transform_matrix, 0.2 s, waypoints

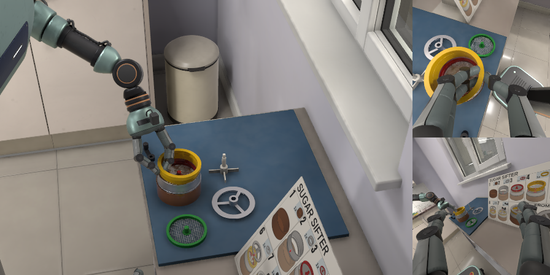R 450 -190 245, 34 94 -7, 88 -34 -34, 126, tips 0 -75 146, 12 74 147, -12 74 147. L 312 266 107, 42 -51 -75, -77 -64 1, 2, tips 0 10 145, 12 -9 147, -12 -10 146. Camera 648 -853 1266, -14 72 -67, 98 19 0
right matrix: 0.342 0.876 0.340 0.450 -0.052 -0.344 0.938 -0.190 0.938 -0.339 -0.072 0.245; gripper: 0.126; thumb: 0.000 -0.075 0.146; index: 0.012 0.074 0.147; middle: -0.012 0.074 0.147
left matrix: 0.487 -0.767 0.419 0.312 -0.569 -0.642 -0.514 0.266 0.663 0.012 -0.749 0.107; gripper: 0.002; thumb: 0.000 0.010 0.145; index: 0.012 -0.009 0.147; middle: -0.012 -0.010 0.146

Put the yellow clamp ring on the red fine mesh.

right matrix: 0.342 0.876 0.340 0.450 -0.052 -0.343 0.938 -0.189 0.938 -0.338 -0.072 0.246
left matrix: 0.444 -0.765 0.467 0.310 -0.600 -0.641 -0.479 0.266 0.665 -0.068 -0.743 0.093; gripper: 0.000; thumb: 0.000 -0.014 0.131; index: 0.012 0.012 0.136; middle: -0.012 0.009 0.136
